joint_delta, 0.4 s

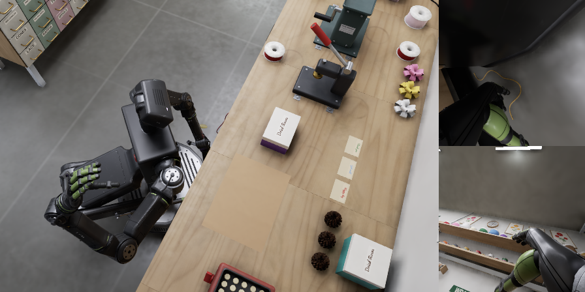R joints 84 140 34 88 118 -66 17, -138 -316 1194, 97 -16 19, -17 11 98, 96, tips 15 -12 123, 21 106 124, 4 106 125, -13 107 122, -28 104 102. L joints 39 15 -118 57 21 -21 -30, 352 120 62, 61 26 -75, 38 73 57, 72, tips 15 12 123, 15 -106 124, 6 -43 74, -10 -41 66, -21 -39 60. Torso joints 6. Camera -4 -720 2062, 19 40 -90, 93 -35 4

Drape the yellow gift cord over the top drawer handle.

L483485500455499524498501t500499501i499500500m500500500r500500500l500500500
